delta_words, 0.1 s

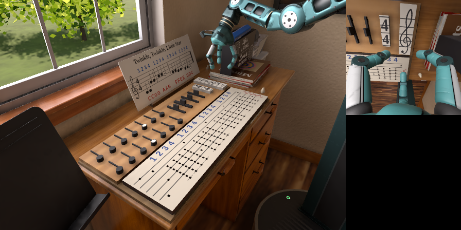R 198 388 1026, 0 100 0, 89 0 47, 67, tips 0 -42 152, 36 21 152, -36 21 152. Base. Camera 528, -2 53 85, 100 3 0

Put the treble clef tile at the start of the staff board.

R down 22 open 1t500500500i500500500m500500500 B500500500
